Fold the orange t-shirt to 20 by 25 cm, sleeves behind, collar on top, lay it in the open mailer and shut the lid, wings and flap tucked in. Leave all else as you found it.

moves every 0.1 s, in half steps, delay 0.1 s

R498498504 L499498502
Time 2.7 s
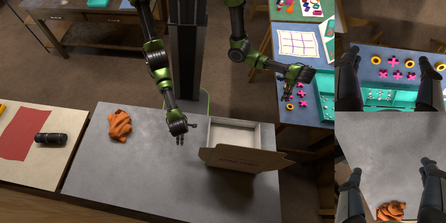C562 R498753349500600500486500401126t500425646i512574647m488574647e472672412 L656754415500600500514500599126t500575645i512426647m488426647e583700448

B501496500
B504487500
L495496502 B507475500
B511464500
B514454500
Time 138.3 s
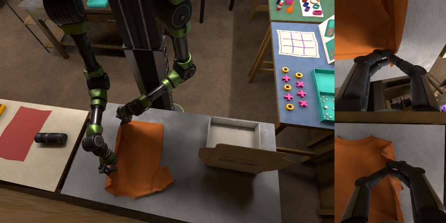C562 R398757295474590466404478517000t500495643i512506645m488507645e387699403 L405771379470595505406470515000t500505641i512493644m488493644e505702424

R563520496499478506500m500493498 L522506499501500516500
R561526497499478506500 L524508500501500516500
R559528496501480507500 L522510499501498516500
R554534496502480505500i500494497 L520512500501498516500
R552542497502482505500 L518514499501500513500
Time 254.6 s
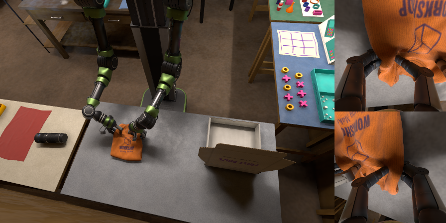C562 R396778360530593477407534515005t500489642i512511645m488511645e385715457 L427781354487599493402488515018t500517642i512483644m488482644e487712433

L497504503t500501502i500499501m500500501
L497504503501500503500m500500501
L494504504501500503500t500501501i500501500
L494504504500500504500t500498501i500504500m500503500
L494506504500500504500t500497500i500505499m500505499
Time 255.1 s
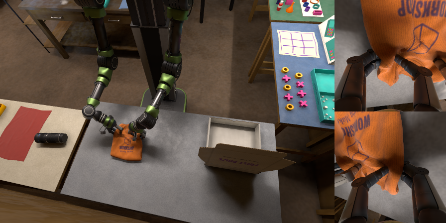C562 R396778360530593477407534515005t500489642i512511645m488511645e385715457 L426780354485599493402486515018t500516643i512481645m488481646e487712433

L494506504500500504500t500491498i500509498m500509498
L496506505500500504500t500490496i500511497m500511497
L497504503502500505500t500491497
L497504503502500505500t500491497i500509498m500509497
L497504503501500507500i500508498
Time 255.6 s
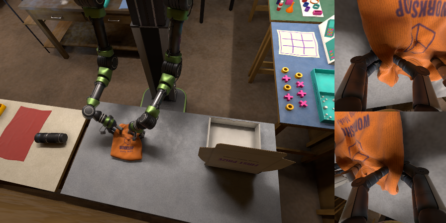C562 R396778360530593477407534515005t500489642i512511645m488511645e385715457 L425781355481598493403482515006t500510642i512488644m488487645e487712433

L497504503501500507500t500488495i500511496m500511496
L497504503501500507500t500482491i500516493m500517493
L498502504501500507500i500516493
hold
hold
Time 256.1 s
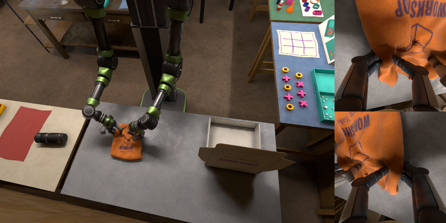C562 R396778359530593477407534515005t500489642i512511645m488511645e385715457 L424781355477597494404478514004t500509642i512489645m488488644e487712433

Lm500515494
Lm500516494
Lt500481490i500517493m500517493
hold
hold
L499500502501500503500i500517492
L499498502
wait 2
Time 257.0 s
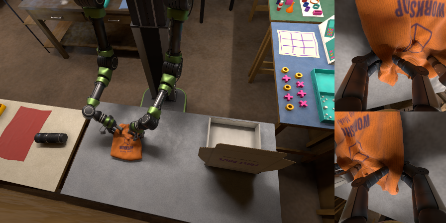C562 R396778359530593477407534515005t500489642i512511645m488511645e385715457 L424780355475597495404476514003t500509642i512489645m488488645e488712433

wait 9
R502494501 L502494501499500502500
R503488499 L503486499497500501500
R503478497502498501500 L505474498495500502500
R504470495 L505464498495500502500
R505462494 L506454496492498503500
R507458494502500501500 L507448494492498503500m500517492
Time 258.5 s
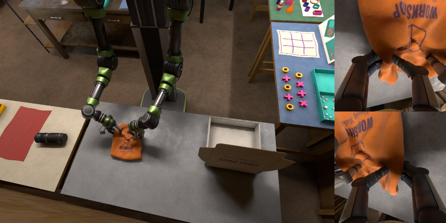C562 R396775359530593478407533514005t500489642i512511645m488511645e385715456 L424777354474596493404475515003t500509642i512489645m488489645e489713435

R508452493 L508444493492498503500
R509448491499500502500 L508442493492498503500
R509446489497500503500 L509442491492498503500
R512444488495502502500 L509442489492498503500
R512444488492502503500 L510442487492498503500
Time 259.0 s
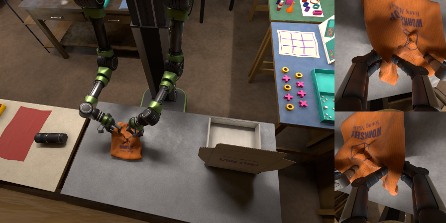C562 R398766357529593478406532514005t500489642i512511645m488511645e385715456 L426766353472595487405474515003t500509642i512489645m488489645e490714438

R512444488492504503500 L512444488492498503500
R509448489492504503500 L509448489492498503500
R509452491493502501500 L509454491493498501500
R507462494 L507462494495498502500
R504472495496500500500 L504472495
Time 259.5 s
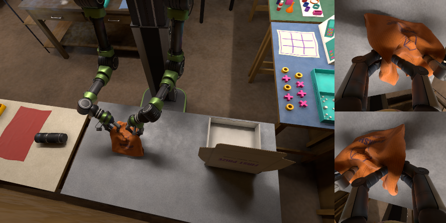C562 R400755354526593473406531515005t500490642i512511645m488511645e386715456 L428755350471594482405473515003t500509642i512489645m488489645e491714438

R503482497 L503482497
hold
hold
hold
hold
hold
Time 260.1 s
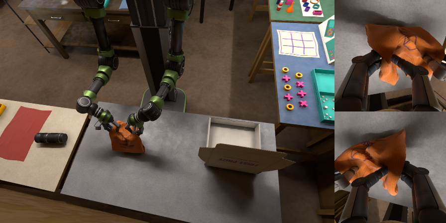C562 R400752353526592471406531514005t500490642i512511645m488511645e386715456 L428752349470593480405473514003t500509642i512489645m488489645e491714438

R503492503 L503492503497500501500
R506484505497502501500 L506484505
R510474507 L512474508496498500500
R514464508495502502500 L516464509496498500500
R518454513495502502500 L518454513493498501500
R522446514492502503500 L521446512493498501500
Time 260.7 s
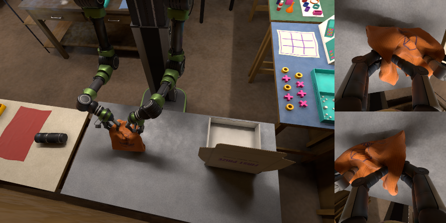C562 R402747354525592469406530514005t500490642i512511645m488511645e387715457 L430747349470593478405473514003t500509642i512489645m488489645e492715440

R523442513492502503500 L521442512493498501500
R523442513492502503500 L523442513493498501500
R523442513492504503500 L522444514491498500500
R526444516493504501500 L524444515491498500500
R527444519493502501500 L525442518491498500500
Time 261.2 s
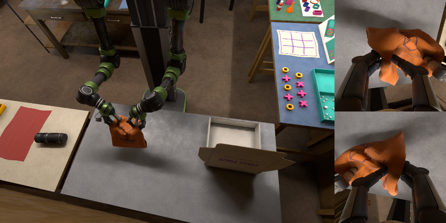C562 R406736356522591464405529515005t500490642i512511645m488512645e388716460 L434736352470591472405473514003t500509642i512489645m488489645e494716443

R526444521492502503500 L526444521493498501500
R526444521492502503500 L526444521493498501500
R527444519492502503500 L526446521493498501500
R525448518493502501500 L525448518493498501500
R523454517493502501500 L523454517493498501500
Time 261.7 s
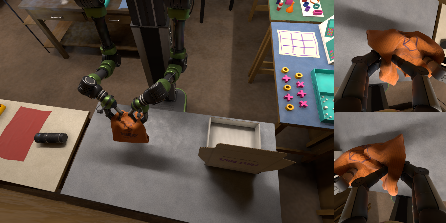C562 R411725359520589459405528515005t500490642i512511645m488512645e390717463 L440725355469589466405473515003t500509642i512489645m488489645e495716446

R518464515 L518464515
R513472510496502500500 L513472510496498500500
R507482508497500501500 L507482508
hold
L501496503
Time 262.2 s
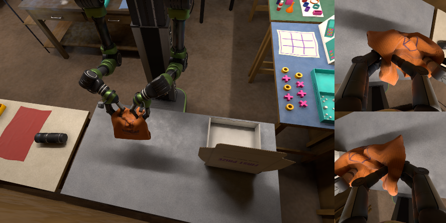C562 R414719361519588456405528515005t500490642i512511645m488512645e391717464 L443719357469588463405473514003t500509642i512489645m488489645e496717447

R501498503
hold
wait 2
B501502500
B501507500
B500514500
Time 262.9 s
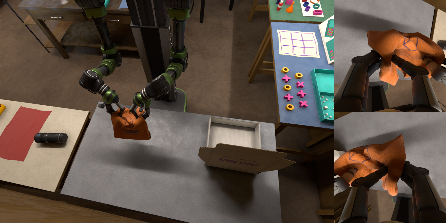C562 R415718361519588456405528514005t500490642i512511645m488512645e391717463 L443718357470588463405473514003t500509642i512489645m488489645e496717447

B499521500
B500529500
B500536500
B500542500
B500547500
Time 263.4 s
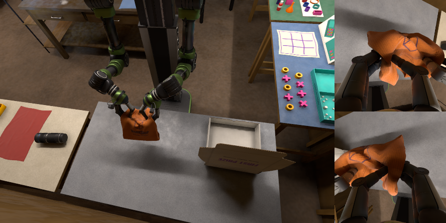C562 R430718359519588456405528514005t500490642i512511645m488512645e404717462 L458718355470588463405473514003t500509642i512489645m488489645e509717445

B500552500
B500556500
B500560500
B500564500
B500567500
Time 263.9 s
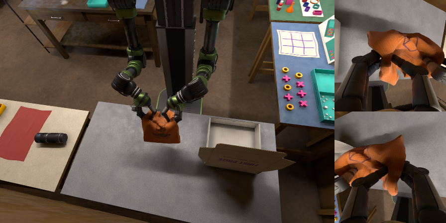C562 R460718355519588456405528514005t500490642i512511645m488512645e433717457 L488718350470588463405473514003t500509642i512489645m488489645e538717441

B500568500
B500569500
B500569500
B500568500
B500566500
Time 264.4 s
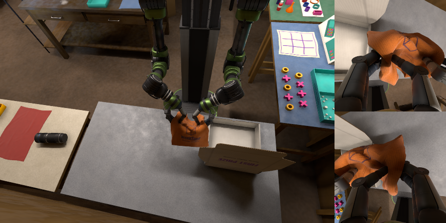C562 R498718349519588456405527514005t500490642i512511645m488512645e470717452 L526718344469588463405473514003t500509642i512489645m488489645e575717436

B500564500
B500561500
B500557500
B500552500
B500547500
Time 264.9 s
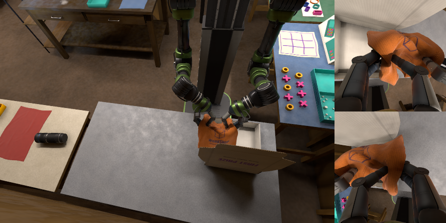C562 R531718344519588456405527514005t500490642i512511645m488512645e504717447 L559718339469588463405473514003t500509642i512489645m488489645e609717431

B500541500
B500535500
B500528500
B500521500
B500514500
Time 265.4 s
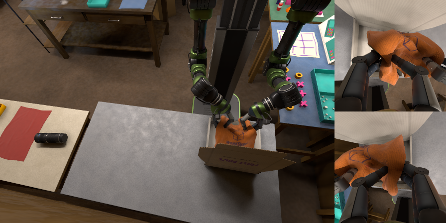C562 R551718341519588456405527514005t500490642i512511645m488512645e525717444 L579718337469588463405473514003t500509642i512489645m488489645e631717427

B500507500
hold
hold
hold
hold
